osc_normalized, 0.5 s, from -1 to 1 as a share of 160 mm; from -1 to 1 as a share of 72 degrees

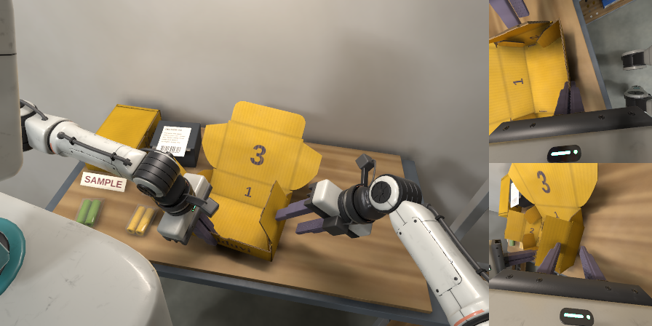R 484 -211 893, 15 59 -79, 14 -81 -58, 49. L 409 -54 842, 24 -25 -94, -97 -3 -24, 3. Base. Camera 22 -256 1517, 67 23 -71, 36 -93 4

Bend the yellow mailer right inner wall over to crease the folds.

[-0.001, -0.109, 0.007, 0.005, -0.004, 0.003, 0.22, 0.000, 0.000, 0.000, 0.000, 0.000, 0.000, 1.00, 0.000, 0.000, 0.000]
